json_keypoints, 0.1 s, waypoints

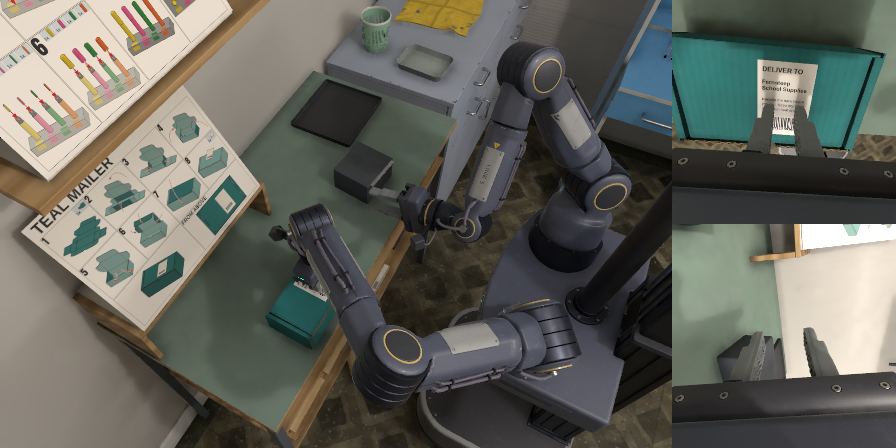R 473 35 1006, 97 -2 -26, 26 -1 97, 40. L 509 246 932, 0 0 -100, -1 -100 0, 20. Base. Camera 189 662 1928, 30 -47 -83, -87 -49 -4
{"right": {"points": [357.4, 38.2, 1036.4, 465.7, 35.5, 976.7, 481.1, 35.0, 1034.7]}, "left": {"points": [509.3, 246.1, 1051.9, 509.1, 226.2, 931.8, 509.7, 266.3, 931.9]}, "base": [0.0, 0.0, 0.000]}

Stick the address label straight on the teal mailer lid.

{"right": {"points": [357.6, 38.2, 1036.3, 465.8, 35.8, 976.4, 481.2, 35.2, 1034.3]}, "left": {"points": [507.5, 246.2, 1042.1, 507.6, 226.1, 922.1, 508.4, 266.2, 922.1]}, "base": [-0.4, -0.2, 0.000]}
